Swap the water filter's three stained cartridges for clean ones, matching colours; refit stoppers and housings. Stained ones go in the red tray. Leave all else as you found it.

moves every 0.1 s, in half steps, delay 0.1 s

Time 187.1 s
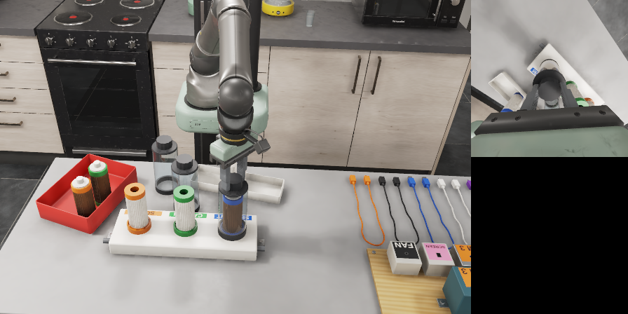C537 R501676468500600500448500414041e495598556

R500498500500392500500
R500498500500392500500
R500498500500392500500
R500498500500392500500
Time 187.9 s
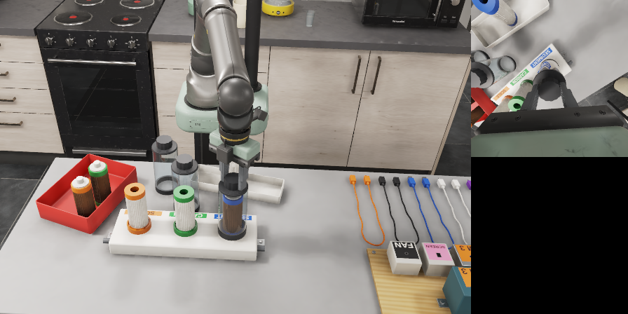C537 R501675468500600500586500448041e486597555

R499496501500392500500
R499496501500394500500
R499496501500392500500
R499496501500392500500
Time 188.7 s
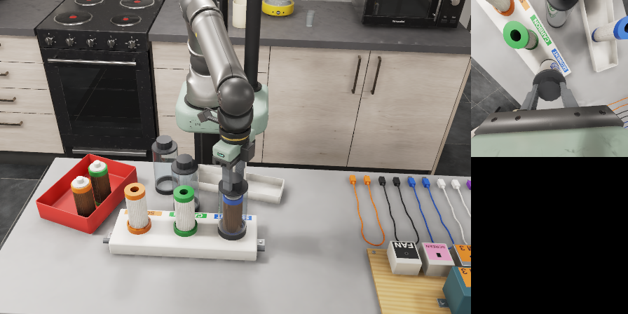C537 R501675468500600500534500594041e475599553

R499496501500392500500
R499496501500392500500
R499494501500392500500e470512493
R497494500500392500500
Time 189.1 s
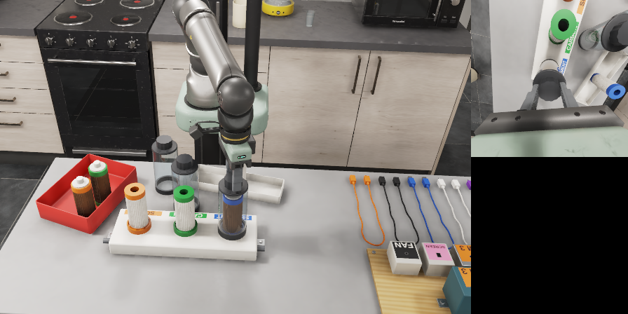C537 R501675468500600500453500588041e469601551

R497494500500392500500
R500494500500392500500
R500494500500394500500
R500494500500398500500
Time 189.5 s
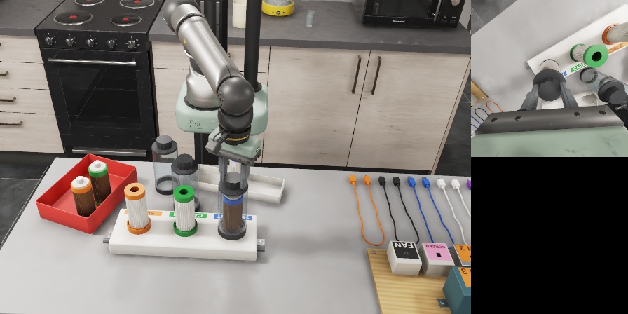C537 R501675468500600500403500524041e464603550

R500494500500410500500
R500494500500436500500
R500494500500470500500
hold
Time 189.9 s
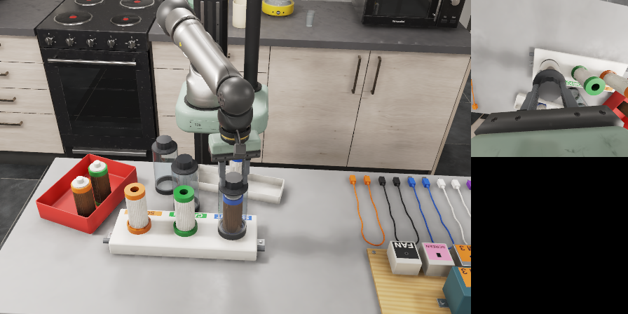C537 R501675468500600500403500476041e461605549

hold
R500494500500502500514
hold
R500494500500500500500
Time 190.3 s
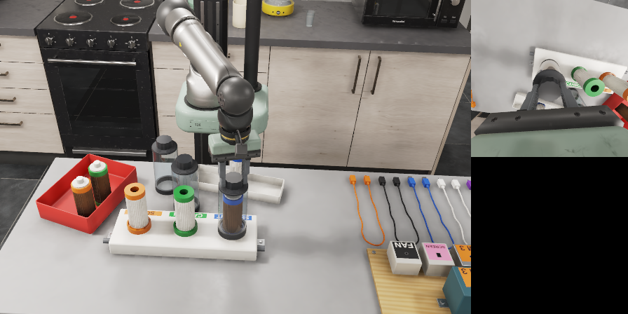C537 R501674468500600499403500477055e461605549

hold
R500504500500504500500
R500502500500530500500
R500500500500558500500
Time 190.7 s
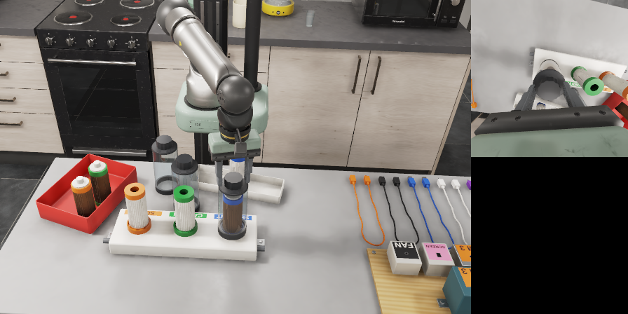C537 R501674468500600500402500481055e461605549

R500500500500582500500
R499500501500600500500
R501500501500606500500
R500500500500608500500
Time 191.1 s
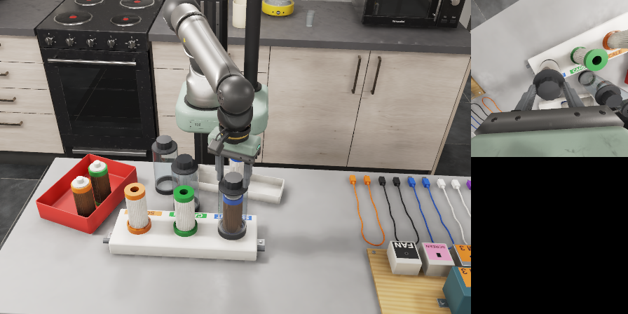C537 R501674468500600500411500546055e465602550

R500502500500608500500
R500500500500608500500
R500500500500608500500
R500500500500608500500
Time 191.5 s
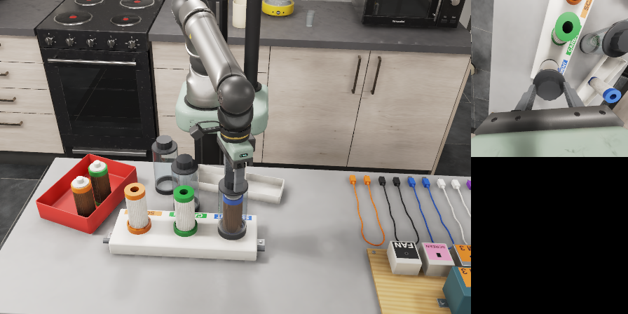C537 R501674468500600500485500599055e472599552

R500500500500606500500e514494503
R500500500500606500500
R497500500500608500500
R500500500500608500500
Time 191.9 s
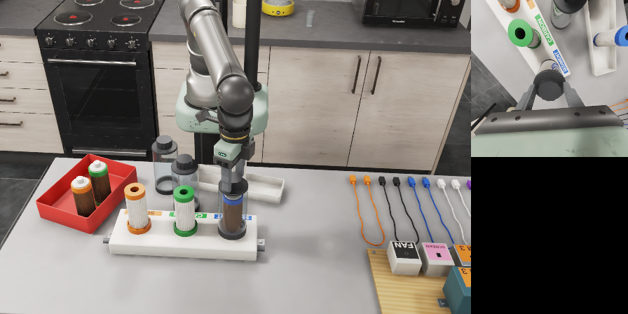C537 R501674468500600500563500578055e476598553

R500500500500608500500
R500500500500608500500
R500500500500608500500
R500500500500608500500
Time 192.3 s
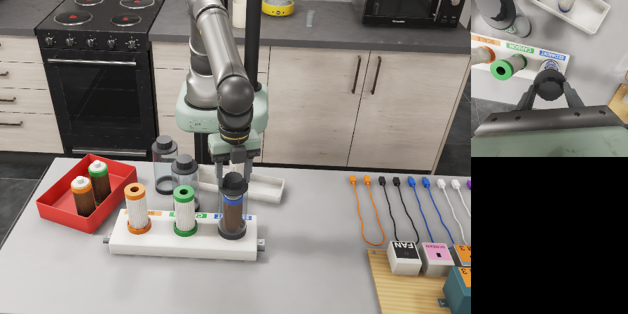C537 R501675468500600500600500505055e481597554

R500500500500608500500
R500500500500608500500
R500500500500608500500
R500502500500606500500
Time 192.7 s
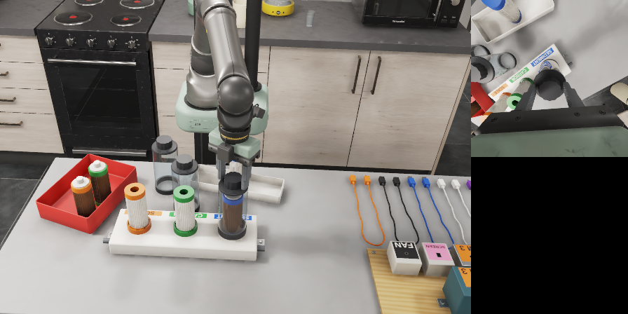C537 R501675468500600500578500437055e485597555

R500502500500606500500
R500500500500608500500
R500500500500608500500
R500500500500608500500
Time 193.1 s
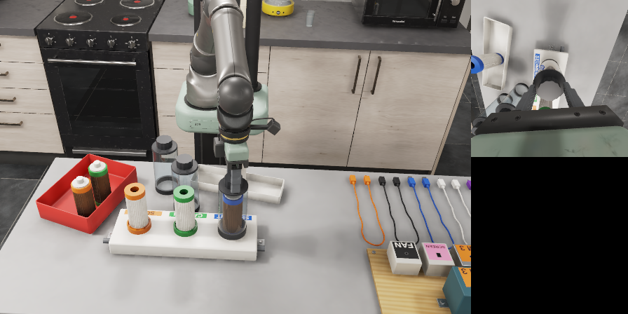C537 R501675468500600500496500400055e492597556

R500500500500606500500
R500500500500606500500
R500500500500608500500
R500502500500606500500
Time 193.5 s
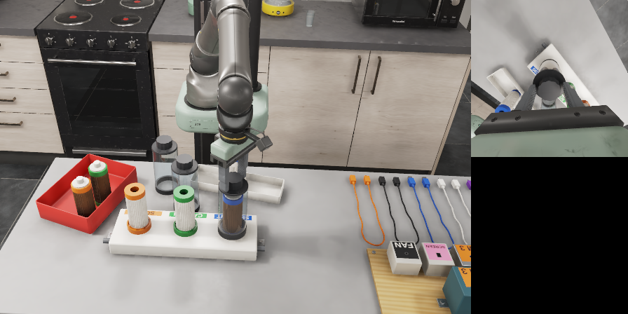C537 R501675468500600500430500428055e496598556

R500502500500596500500
R500500500500580500500
R500500500501546501500
R500500500501516501500
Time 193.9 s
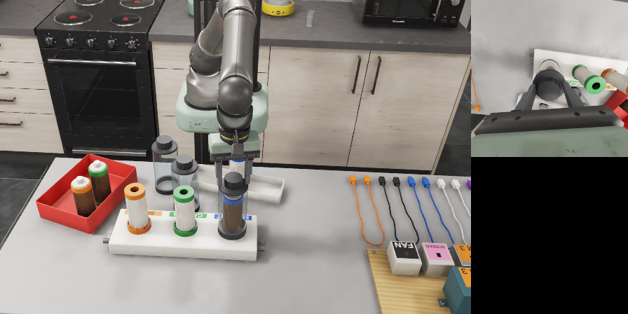C537 R501675468500600500401500488055e501599556

R500500500500502500500
hold
R500500500500498500460
R500500500500500500460
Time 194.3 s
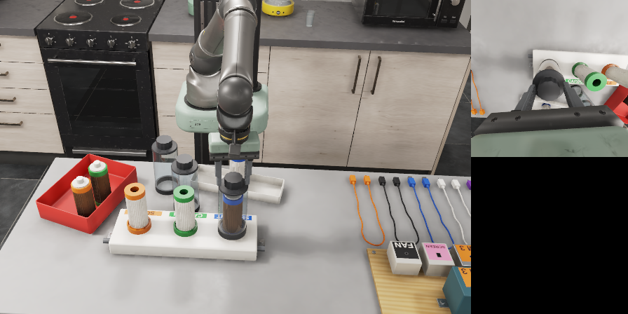C537 R501675468500600500401500490054e501599556

R499500499499500501460
R499500499499500501490
R499500499500494500490
R497500500500470500490
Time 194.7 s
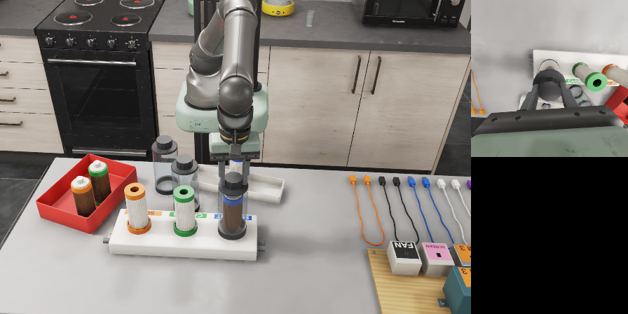C537 R501675468500600500401500489042e501599556

R497500500499442501500
R499498499500418500500
R499498499500400500500
R497498500500394500500
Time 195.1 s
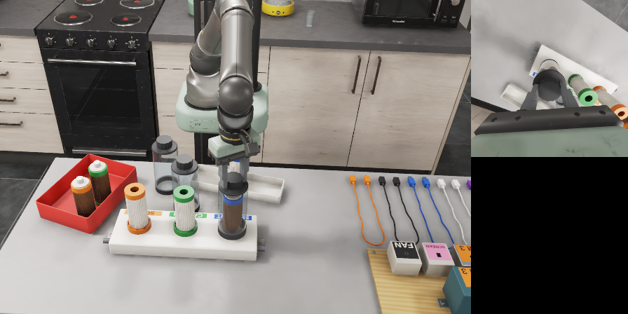C537 R501675468500600500425500434042e497598556

R497498500500392500500
R500498500500392500500
R500498500500392500500
R500498500500392500500
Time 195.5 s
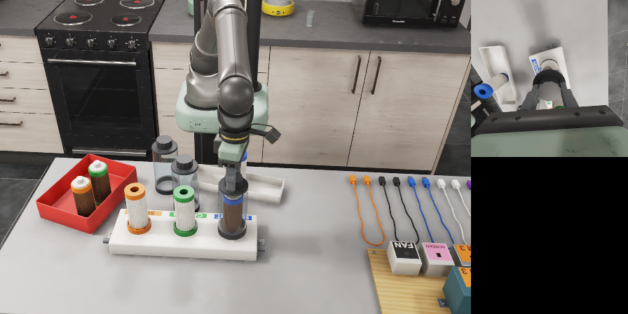C537 R501675468500600500488500401042e493597556

R499498501500392500500
R499498501500392500500
R499498501500392500500
R500498500500392500500e469500497
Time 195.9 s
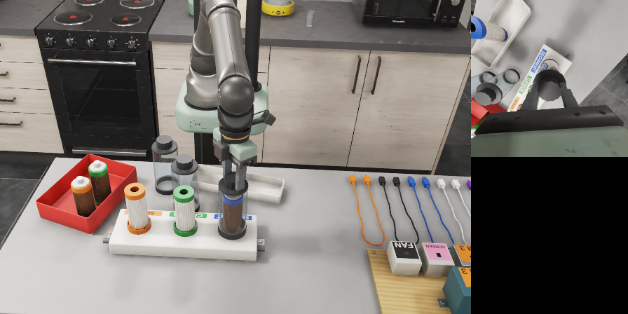C537 R501675468500600500565500424042e488597555

R499498501500392500500
R499496501500392500500
R499496501501392499500
R499496501501392499500
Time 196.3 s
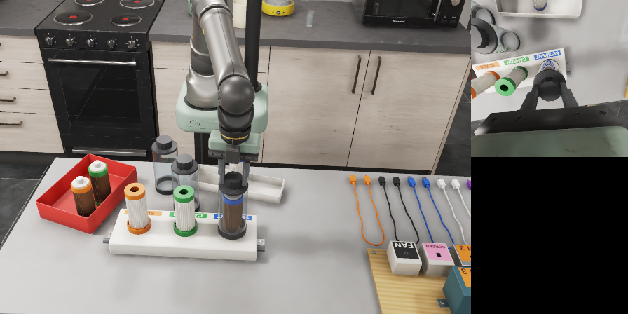C537 R501675468500600500600500508042e481597554

R499496501500392500500
R499496501500394500500
R499496501500394500500
R499496501501392501500
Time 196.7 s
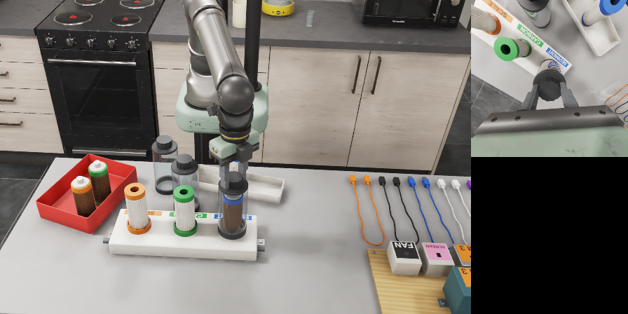C537 R501674468500600500561500579042e476598553

R499496501501392501500
R499496501501392501500
R499496501501392501500
R499496501501392501500
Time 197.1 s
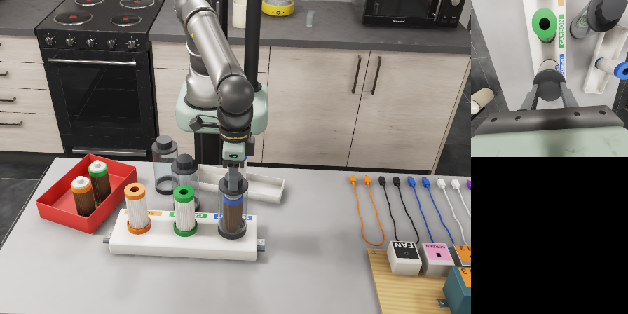C537 R501674468500600500492500600042e472599552

R499496501500392500500
R499494501500394500500
R500494500500392500500
R500494500500392500500
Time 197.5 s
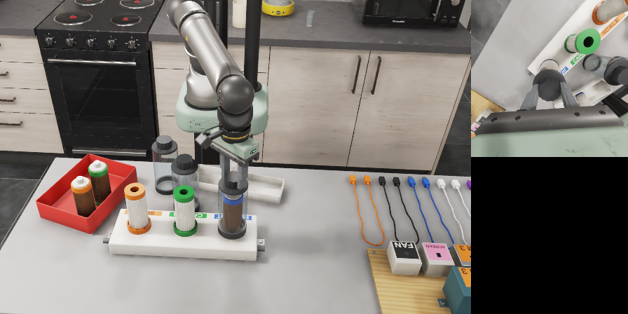C537 R501674468500600500415500553042e466602550

R500494500500394500500
R500494500500404500500
R500494500500420500500e479514493
R500494500500454500500
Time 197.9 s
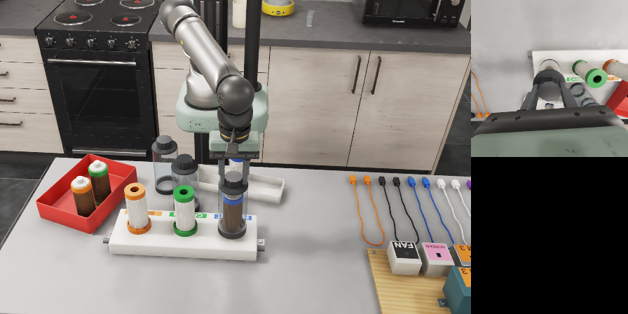C537 R501674468500600500401500483042e462605549

R500494500500486500500
hold
hold
R500494500500500500513
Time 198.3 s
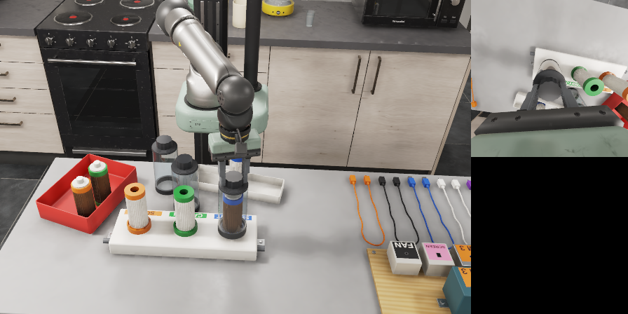C537 R501674468500600500403500477042e461605548

hold
hold
hold
R499504501500516500500
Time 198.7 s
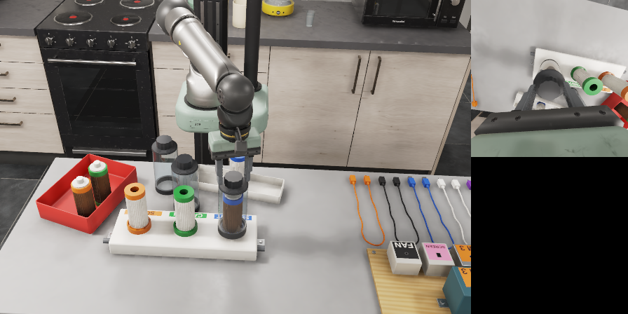C537 R501673468500600500403500477055e461605549

R499502501500544500500
R500500500500570500500
R503500500500592500500
R500500500500604500500
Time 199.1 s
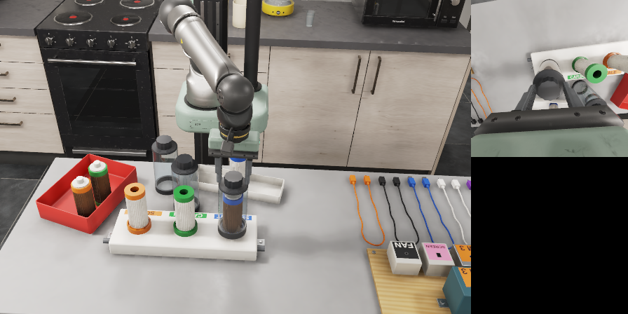C537 R501673468500600500401500517055e463603549

R500500500501608501500
R500500500500608500500
R500500500500608500500
R499500501500608500500
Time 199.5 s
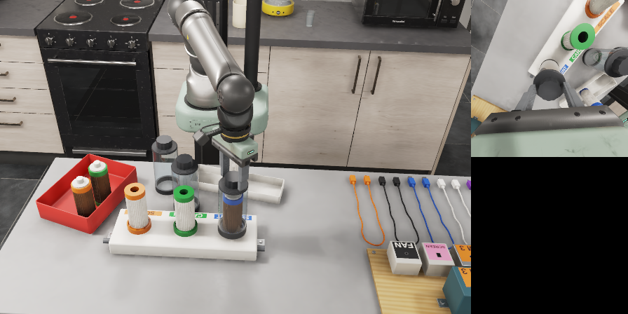C537 R501674468500600500455500589055e470600551

R500500500500606500500
R500500500500606500500
R500500500500608500500
R500500500500608500500
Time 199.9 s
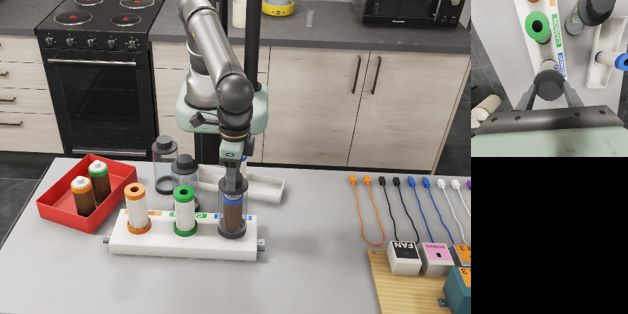C537 R501674468500600500526500597055e473599553

R500500500500608500500
R500500500500608500500
R500500500500608500500
R500500500500608500500
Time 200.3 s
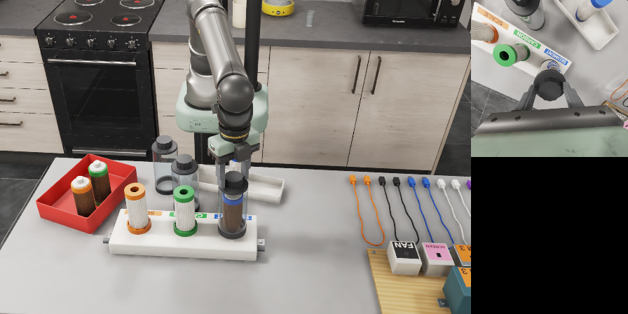C537 R501674468500600500593500536055e480597554

R500500500500606500500
R500500500500606500500
R500500500500608500500e516500501
R500502500500608500500
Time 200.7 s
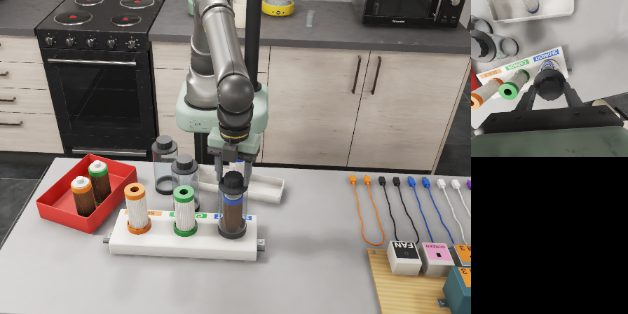C537 R501674468500600500589500455055e485597555

R500502500500608500500
R500500500500608500500
R500500500500608500500
R500500500500608500500
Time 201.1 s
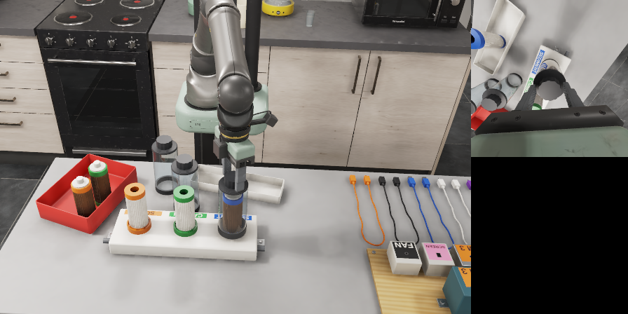C537 R501674468500600500527500404055e489597556

R500500500500608500500
R500500500500606500500
R500502500500608500500
R500502500500608500500
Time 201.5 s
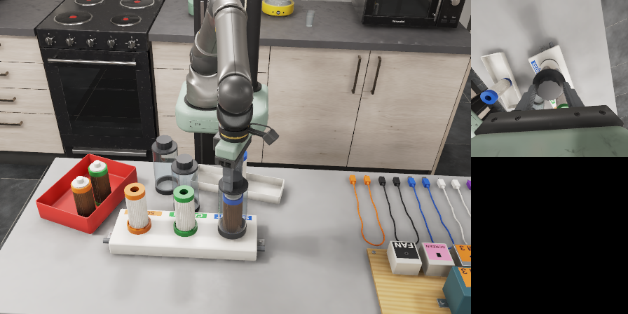C537 R501674468500600500456500410055e493597556

R500500500500608500500
R500500500499600501500
R500500500499590501500
R500500500500564500500
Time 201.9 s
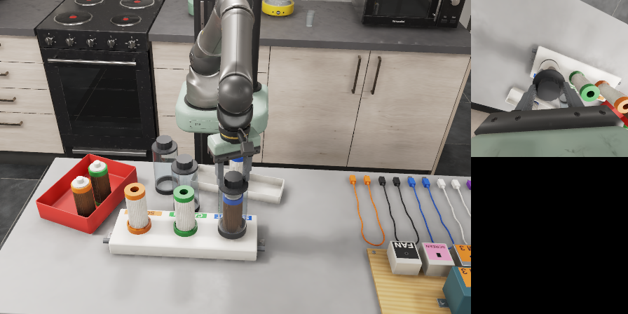C537 R501674468500600500405500469055e498598557

R500500500500528500500
R500500500500506500500
hold
R500500500
R500500500500500500460
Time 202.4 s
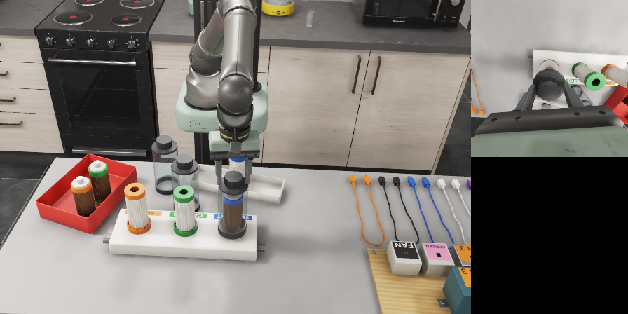C537 R501674468500600500401500489055e500599557

R500500500500500500460
R500500500500500500460
R499500499500500500490
R499500499500484500490
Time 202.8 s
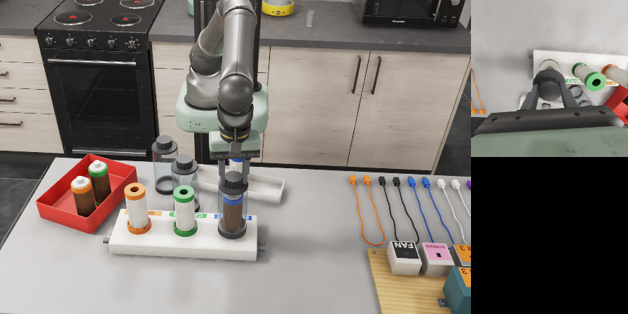C537 R501674468500600500401500489041e500599557

R499500499500456500490
R497500500500430500500
R497500500500408500500
R499500499500394500500
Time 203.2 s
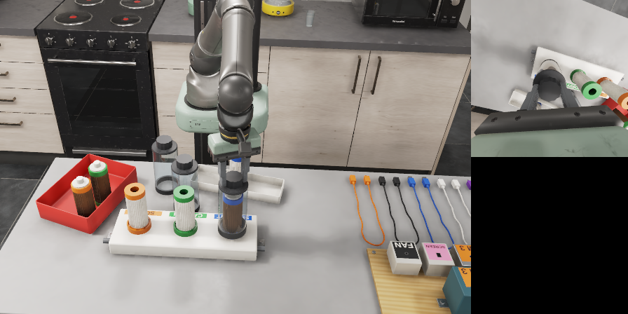C537 R501674468500600500409500459041e498598557

R500498500500392500500
R500498500500392500500
R500498500500392500500
R499498501500392500500
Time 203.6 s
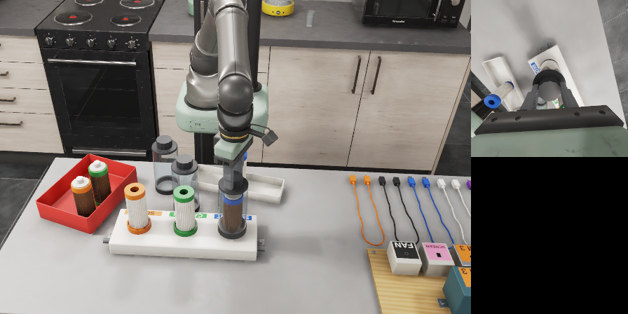C537 R501674468500600500468500405041e493597556

R499498501500394500500
R500498500500394500500
R500498500500392500500
R499498501500392500500
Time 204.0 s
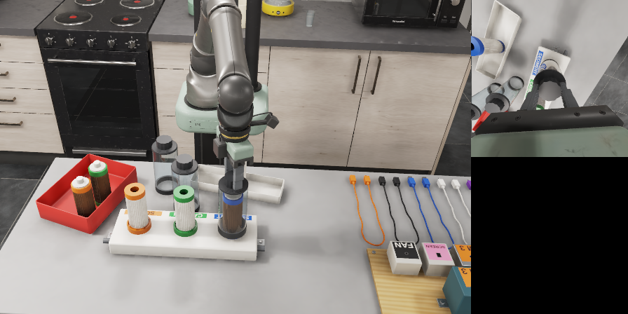C537 R501674468500600500557500418041e487597555

R499498501500392500500
R499498501500392500500
R499498501500392500500
R499498501500392500500
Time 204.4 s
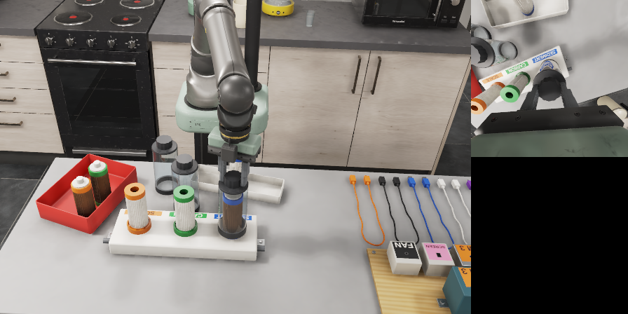C537 R501674468500600500599500487041e483597554

R499496501500392500500
R499496501500392500500
R499496501500394500500
R499496501500394500500e469506494
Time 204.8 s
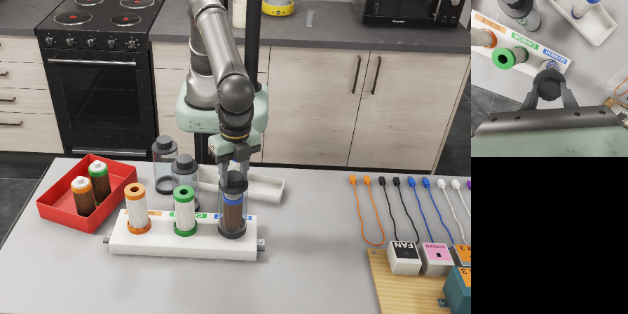C537 R501674468500600500576500565041e478598554

R499496501500392500500
R499496501500392500500
R499496501500392500500
R499496501500392500500
